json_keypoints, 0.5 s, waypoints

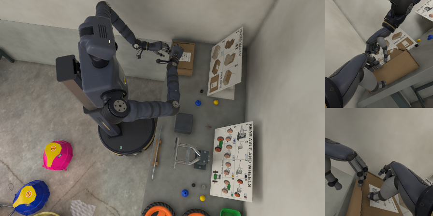R 512 267 117, 28 51 -81, 39 71 59, 45, tips 22 3 125, 15 82 126, 6 44 75, -10 41 66, -22 40 59. L 441 290 71, 67 -25 -69, -65 24 -72, 44, tips 15 -18 124, 21 -76 126, 4 -77 125, -13 -77 122, -27 -77 110. Base. Camera 207 -604 1386, 8 34 -94, 97 -23 0
{"right": {"points": [478.3, 205.6, 214.3, 499.3, 244.3, 98.0, 524.3, 290.4, 135.9], "thumb": [22.0, 3.2, 124.8], "index": [15.0, 81.9, 125.5], "middle": [6.1, 43.9, 74.8], "ring": [-10.1, 40.8, 65.6], "little": [-21.8, 39.6, 59.4]}, "left": {"points": [360.0, 320.5, 154.6, 420.1, 298.0, 48.2, 461.7, 282.5, 94.3], "thumb": [15.1, -17.9, 124.5], "index": [21.3, -76.4, 125.7], "middle": [3.7, -77.4, 125.3], "ring": [-12.6, -76.8, 121.7], "little": [-27.0, -76.5, 109.6]}, "base": [0.0, 0.0, 0.000]}

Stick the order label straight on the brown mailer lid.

{"right": {"points": [456.9, 136.6, 274.6, 478.7, 176.8, 159.5, 502.3, 220.2, 195.3], "thumb": [15.2, 8.6, 124.3], "index": [15.0, 84.1, 125.4], "middle": [6.0, 43.4, 74.3], "ring": [-10.2, 40.8, 65.7], "little": [-21.4, 39.6, 58.8]}, "left": {"points": [327.0, 355.0, 219.7, 385.0, 333.2, 111.1, 430.7, 316.1, 161.7], "thumb": [15.2, -14.3, 124.3], "index": [21.2, -79.1, 125.5], "middle": [3.7, -79.4, 125.3], "ring": [-12.6, -79.4, 121.5], "little": [-27.1, -81.8, 109.6]}}
